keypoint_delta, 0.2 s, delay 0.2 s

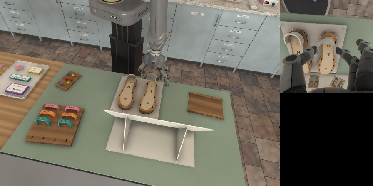R 109 744 788, -1 100 1, 98 1 -18, 49, tips 0 -38 175, 30 95 176, 0 35 177, -30 95 177. Base. Camera 847, 4 75 66, 100 -6 0

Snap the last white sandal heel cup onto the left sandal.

R507518504517501496488499501t500527492i500500500m500459484r500500500 B500500500
